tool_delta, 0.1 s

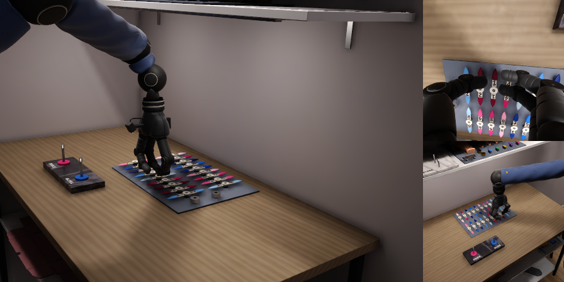R -139 472 1236, 5 100 -7, -59 9 81, 20, tips 0 -22 159, 15 21 160, -15 21 160. Base. Camera 534, 1 29 96, 100 -3 0

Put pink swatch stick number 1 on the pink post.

R461500523500499500499t500500500i500500500m500500500
